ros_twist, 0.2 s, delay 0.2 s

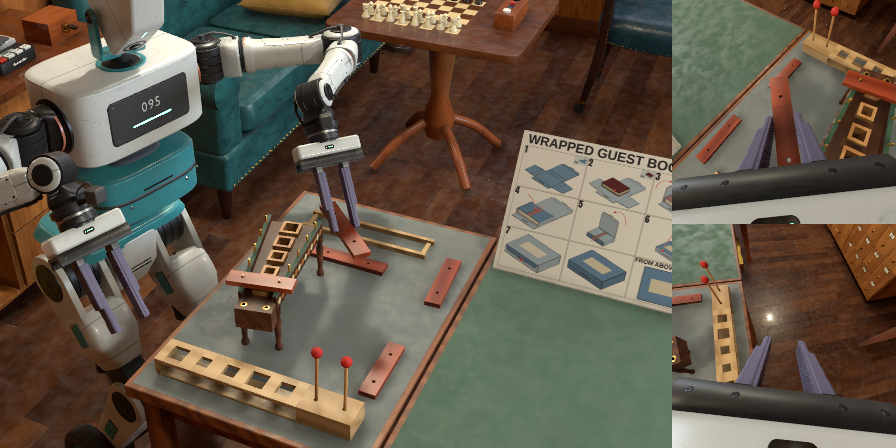R 533 -391 252, 61 -6 -79, -9 -100 0, 42. L 568 107 185, 55 -30 -78, -48 -87 0, 33. Base. Camera 1513 -1022 1196, -54 63 -57, 76 64 -1

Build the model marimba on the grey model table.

right_twist: {linear: {x: 0.000, y: 0.000, z: 0.000}, angular: {x: 0.00, y: 0.00, z: 0.00}}
right_gripper: {position: 0.042}
left_twist: {linear: {x: -0.094, y: -0.008, z: 0.027}, angular: {x: 0.01, y: 0.00, z: 0.72}}
left_gripper: {position: 0.025}
cmd_vel: {linear: {x: 0.000, y: 0.000}, angular: {z: 0.00}}
